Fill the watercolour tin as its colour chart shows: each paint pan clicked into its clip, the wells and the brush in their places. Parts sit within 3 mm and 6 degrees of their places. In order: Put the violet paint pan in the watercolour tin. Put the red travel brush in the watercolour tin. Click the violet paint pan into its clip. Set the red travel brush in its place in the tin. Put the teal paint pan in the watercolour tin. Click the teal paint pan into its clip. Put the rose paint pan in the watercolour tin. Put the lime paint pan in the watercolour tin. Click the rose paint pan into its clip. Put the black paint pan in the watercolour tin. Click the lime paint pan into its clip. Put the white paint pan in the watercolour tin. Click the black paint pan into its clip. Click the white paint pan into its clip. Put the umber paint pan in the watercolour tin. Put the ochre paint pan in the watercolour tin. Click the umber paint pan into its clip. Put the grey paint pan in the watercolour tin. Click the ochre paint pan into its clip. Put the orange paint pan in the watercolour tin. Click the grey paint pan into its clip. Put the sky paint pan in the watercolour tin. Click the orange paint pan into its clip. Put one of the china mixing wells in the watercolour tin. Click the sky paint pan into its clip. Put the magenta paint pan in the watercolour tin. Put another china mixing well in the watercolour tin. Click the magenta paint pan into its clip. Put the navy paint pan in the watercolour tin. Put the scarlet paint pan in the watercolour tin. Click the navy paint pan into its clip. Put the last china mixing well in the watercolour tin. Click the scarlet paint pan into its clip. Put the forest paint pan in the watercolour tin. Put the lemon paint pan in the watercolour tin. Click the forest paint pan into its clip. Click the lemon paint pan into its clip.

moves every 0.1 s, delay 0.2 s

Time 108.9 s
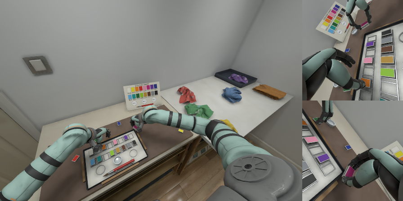C538 R476636355491600499432495573027t513519604i518558605m503559605e568595321 L438635337502600499473499404048t512491605i518431605m504430606e403598248

R464507473500514503500t501507499i500495499m500498499 L463499534
R473511479500511503500t501506499 L467502531
R483513486501508502500t500505499 L472504526
R492508492501505501500i500496499m500499500 L484502515501499502500
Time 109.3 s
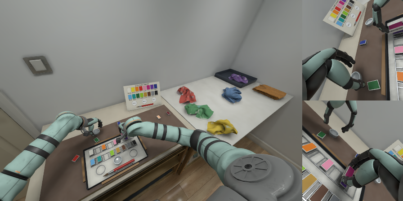C538 R461640345486599500448492585027t513519604i518558606m503559605e554606316 L422635353502600499473500404048t512491605i518431605m504430606e407589259

hold
Rt501507499 L500498499501500501500
R500499499t501508499i500495499m500498499
Ri499494499m500497499 L500499498
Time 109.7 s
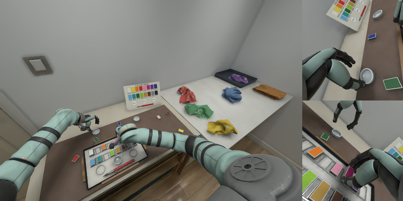C538 R458642343485599502452491587028t513519604i518558605m503560605e550609313 L417636357500600500473500404048t512491605i518431605m504430606e410585262

hold
hold
R501498500t500506499i500495499m501498500 L501498498
Rt500505499i500496499m501499500
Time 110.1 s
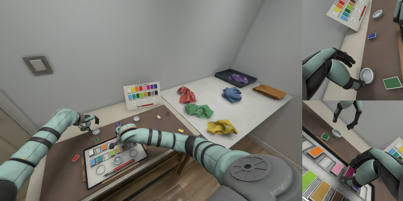C538 R458643343485599502452491587027t513519605i517558606m503559605e551609313 L418636357500600500473500404048t512491605i518431605m504430606e410586262

Rt500504499i500497499 L501498498
L501498498
hold
Rt501507499i500496500
